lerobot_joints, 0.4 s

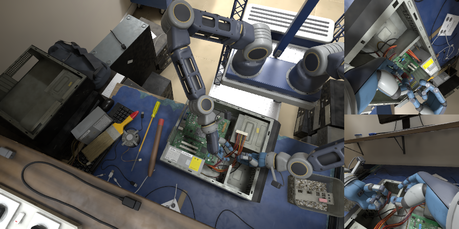R joints 74 63 74 125 -3 0 -5, 675 -110 195, 5 82 -57, 100 -6 0, 15, tips 13 20 104, 13 59 105, 5 36 62, -8 34 55. L joints 32 51 47 112 43 30 57, 672 -78 167, 8 -100 4, 1 4 100, 6, tips 15 -25 90, 15 -50 91, 5 -38 53, -9 -36 47. Torso joints 500. Camera 854 -217 959, -31 -19 -93, -36 93 -7
{"right_j1.pos": 73.7, "right_j2.pos": 63.3, "right_j3.pos": 74.0, "right_j4.pos": 125.2, "right_j5.pos": -3.0, "right_j6.pos": -0.2, "right_j7.pos": -4.9, "right_grip.pos": 18, "right_thumb_x.pos": 12.7, "right_thumb_y.pos": 20.0, "right_thumb_z.pos": 104.2, "right_index_x.pos": 13.2, "right_index_y.pos": 58.7, "right_index_z.pos": 105.1, "right_middle_x.pos": 5.3, "right_middle_y.pos": 36.3, "right_middle_z.pos": 62.1, "right_ring_x.pos": -8.4, "right_ring_y.pos": 34.0, "right_ring_z.pos": 55.1, "left_j1.pos": 32.1, "left_j2.pos": 51.4, "left_j3.pos": 47.3, "left_j4.pos": 111.6, "left_j5.pos": 42.9, "left_j6.pos": 29.9, "left_j7.pos": 57.4, "left_grip.pos": 8, "left_thumb_x.pos": 14.6, "left_thumb_y.pos": -25.4, "left_thumb_z.pos": 90.3, "left_index_x.pos": 15.0, "left_index_y.pos": -50.5, "left_index_z.pos": 91.5, "left_middle_x.pos": 5.4, "left_middle_y.pos": -37.7, "left_middle_z.pos": 52.8, "left_ring_x.pos": -9.1, "left_ring_y.pos": -36.4, "left_ring_z.pos": 46.6, "t1.pos": 499.7}

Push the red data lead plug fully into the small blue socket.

{"right_j1.pos": 72.9, "right_j2.pos": 62.4, "right_j3.pos": 73.5, "right_j4.pos": 125.3, "right_j5.pos": -2.5, "right_j6.pos": -0.7, "right_j7.pos": -4.5, "right_grip.pos": 19, "right_thumb_x.pos": 12.7, "right_thumb_y.pos": 20.3, "right_thumb_z.pos": 104.2, "right_index_x.pos": 13.1, "right_index_y.pos": 58.7, "right_index_z.pos": 105.1, "right_middle_x.pos": 5.3, "right_middle_y.pos": 36.4, "right_middle_z.pos": 62.3, "right_ring_x.pos": -8.4, "right_ring_y.pos": 34.0, "right_ring_z.pos": 55.3, "left_j1.pos": 32.2, "left_j2.pos": 51.8, "left_j3.pos": 47.4, "left_j4.pos": 111.4, "left_j5.pos": 42.9, "left_j6.pos": 30.2, "left_j7.pos": 57.4, "left_grip.pos": 0, "left_thumb_x.pos": 14.7, "left_thumb_y.pos": -29.4, "left_thumb_z.pos": 88.8, "left_index_x.pos": 16.1, "left_index_y.pos": -46.5, "left_index_z.pos": 89.8, "left_middle_x.pos": 5.4, "left_middle_y.pos": -37.7, "left_middle_z.pos": 52.7, "left_ring_x.pos": -9.1, "left_ring_y.pos": -36.4, "left_ring_z.pos": 46.5, "t1.pos": 499.8}
